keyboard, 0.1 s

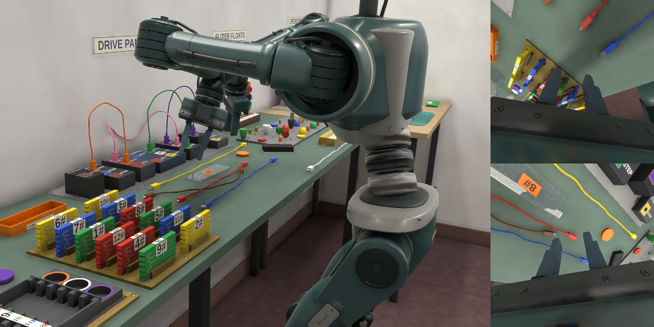R -27 350 1596, -6 94 34, -39 -33 86, 34. L -115 346 1284, -27 90 -35, 96 28 -2, 34. Base. Camera 1282, 1 28 96, 100 -4 0

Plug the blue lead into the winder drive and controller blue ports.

R> d17 f4 w14 i2 q4 l5 L> d8 f5 w2 k3 e3 l1
